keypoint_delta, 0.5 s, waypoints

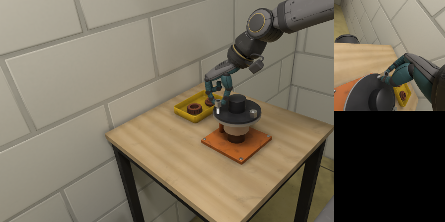R 94 356 622, 0 100 0, -94 1 35, 6, tips 13 26 105, 13 50 106, 6 38 53. Base. Camera 504, -6 51 86, 99 12 0

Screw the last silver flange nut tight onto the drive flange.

R498508500495500502505500498t502515495i503486494m500499501 B500500500
